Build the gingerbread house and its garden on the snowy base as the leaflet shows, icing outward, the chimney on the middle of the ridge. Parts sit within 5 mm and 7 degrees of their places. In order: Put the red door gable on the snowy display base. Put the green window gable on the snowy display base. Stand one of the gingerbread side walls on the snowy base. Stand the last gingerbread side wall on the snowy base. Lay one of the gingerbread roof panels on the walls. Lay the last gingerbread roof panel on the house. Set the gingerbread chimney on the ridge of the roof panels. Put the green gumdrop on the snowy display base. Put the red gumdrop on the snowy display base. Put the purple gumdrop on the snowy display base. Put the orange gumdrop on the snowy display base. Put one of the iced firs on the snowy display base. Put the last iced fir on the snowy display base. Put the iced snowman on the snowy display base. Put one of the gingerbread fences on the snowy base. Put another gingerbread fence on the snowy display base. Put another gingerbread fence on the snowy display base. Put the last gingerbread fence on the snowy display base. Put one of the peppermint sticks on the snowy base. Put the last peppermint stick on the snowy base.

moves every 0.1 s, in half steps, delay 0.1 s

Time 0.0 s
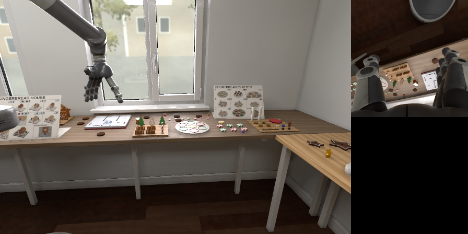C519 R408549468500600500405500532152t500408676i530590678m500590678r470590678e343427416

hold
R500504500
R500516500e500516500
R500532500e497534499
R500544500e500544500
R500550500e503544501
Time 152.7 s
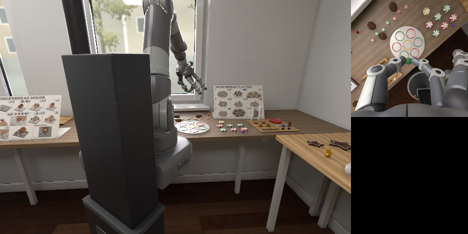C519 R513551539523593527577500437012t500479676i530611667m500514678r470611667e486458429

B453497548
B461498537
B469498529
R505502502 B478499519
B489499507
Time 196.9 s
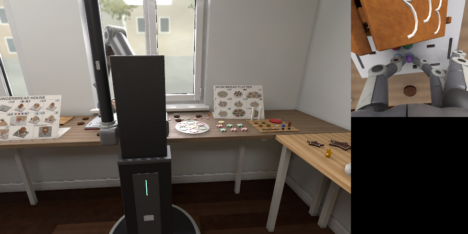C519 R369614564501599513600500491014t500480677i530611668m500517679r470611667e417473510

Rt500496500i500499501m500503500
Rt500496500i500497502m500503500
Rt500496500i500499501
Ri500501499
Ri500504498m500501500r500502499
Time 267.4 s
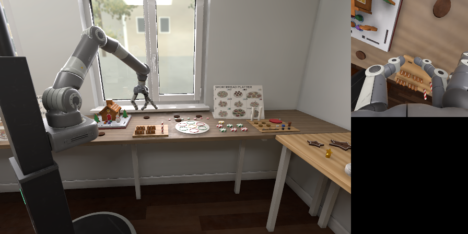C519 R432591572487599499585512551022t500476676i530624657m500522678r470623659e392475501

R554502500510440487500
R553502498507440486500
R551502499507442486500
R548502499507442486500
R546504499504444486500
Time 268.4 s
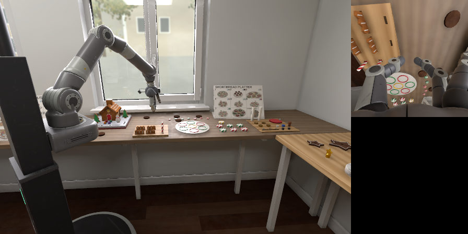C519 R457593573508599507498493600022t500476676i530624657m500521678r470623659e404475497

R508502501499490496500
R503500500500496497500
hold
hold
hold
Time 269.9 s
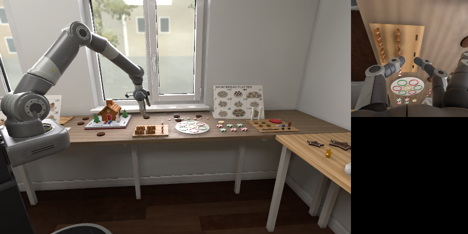C519 R437593542510599508492493599022t500476676i530624657m500522678r470623659e379475466

B475498502
B489498501
hold
hold
R502500499
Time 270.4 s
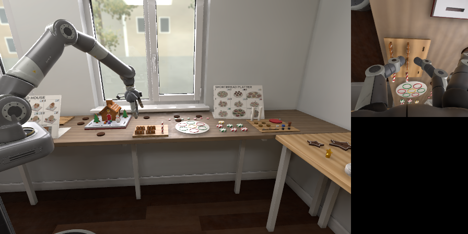C519 R430593536510599508492493599022t500476676i530624657m500522678r470623659e374475461

hold
hold
hold
hold
hold
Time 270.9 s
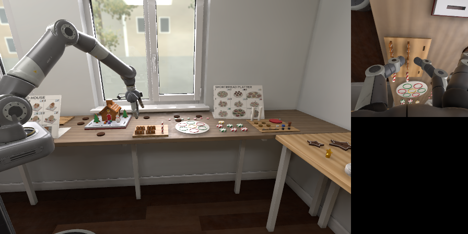C519 R431593536510599508492493599022t500476676i530624657m500522678r470623659e374475461

R500510500 B500500500
R498522501
R497536503
R495546504
R496550501
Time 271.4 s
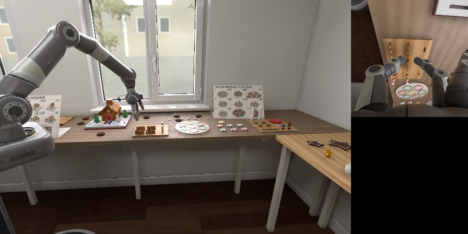C519 R430598536510599507492493599022t500476676i530624657m500522678r470623659e375477463

R497546500
R500532500
R500520500
hold
hold
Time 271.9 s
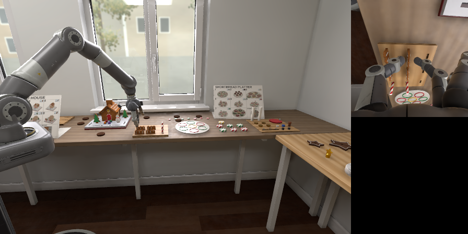C519 R430608537510599507492493599022t500476676i530624657m500522678r470623659e377481466

hold
R500508500t500501500m500496499r500501499
R501516502t500504499i500497503m500492497r500499501
R503524500t500501500i500500499m500497499r500502498
R503530500i500501499m500502501
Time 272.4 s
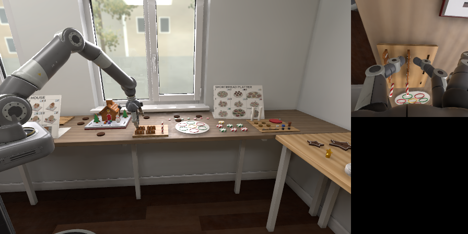C519 R430610537510599508492493599017t500477675i530624658m500518677r470622659e377482467

R502526499
R500518500r500503497
R500508500
R500502500
hold
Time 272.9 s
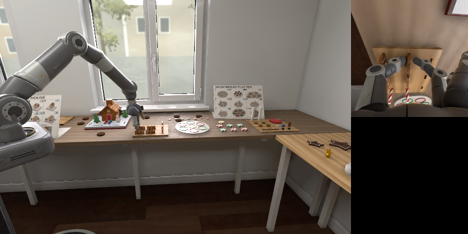C519 R430616537510599508492493599018t500478675i530625657m500519678r470622659e379485469

Rt500504500m500495500r500502498
hold
Rm500495500
Rt500504501m500495500r500503497
Rt500504501m500495500
Rt500505500m500494500
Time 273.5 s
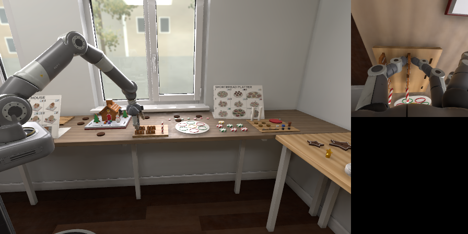C519 R430616537510599508492493599007t500483676i530625657m500513678r470621660e379485469

Rt500506500m500494500
Rt500503499i500499501m500495498r500503497
Rt500505497i500494505m500491495r500499500
Rt500505497i500493506m500490495r500495504
Rt500508497i500492506m500489495r500494505
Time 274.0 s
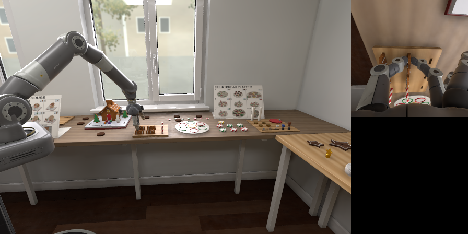C519 R430616537510599508492493599002t500485676i530621660m500510678r470617663e379485469

Ri500492506m500490496r500495504
Ri500492506r500496503
Rt500507498i500492505
Ri500492505r500497502
R500496500i500492505
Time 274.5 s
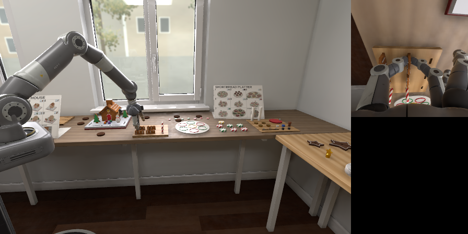C519 R430616537510599508492493599002t500485676i530610668m500511678r470610669e379485469

R500488500i500492505
R498474501500498500500i500492504
R496456501500496500500r500499500
R488442502499490498500i500496502
R474434504497482497500i500496502r500497501
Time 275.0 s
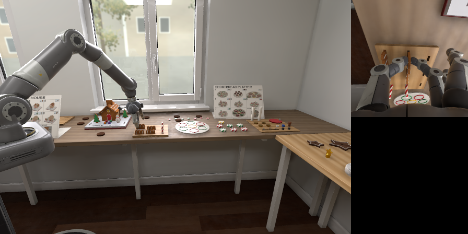C519 R430609537510599508490493599002t500486676i530598675m500511678r470607671e377480466

R458434509493472495500i500497501r500494503
R441438514492464494500r500493504
R426446515492462494500r500493504
R416452516492462494500
R411458518493462495500
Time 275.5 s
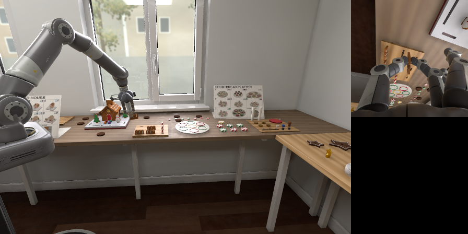C519 R414592540513599506460499591002t500486676i530594676m500511678r470599675e366471460

R406466519493464495500
R405472521492466496500
R402476520492468496500
R402480520493470495500
R401486519493468495500e456498506
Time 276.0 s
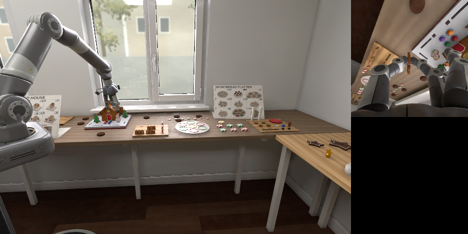C519 R390584545515599505434506575002t500486676i530594676m500511678r470597676e358467458

R402490520492468496500
R402494520492470496500
R402500520492470496500
R400506522493468495500
R400512522493466495500
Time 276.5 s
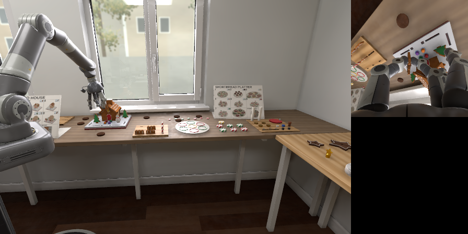C519 R360581551519598503413515548002t500486676i530594676m500511678r470597676e345469461

R403520522492464496500
R412532523489464496500
R417546523489462496500
R432560521492460496500
R450570519492462496500
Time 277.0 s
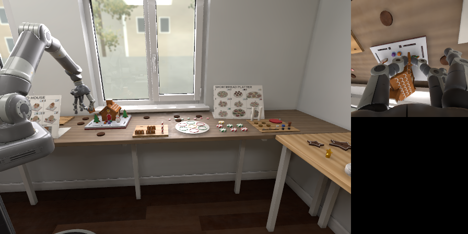C519 R335590557522598501403522512002t500486676i530595676m500511678r470597676e336479471

R470572515492468496500
R485570510494476500500
R494552505497486500500
R501532502
R500516500
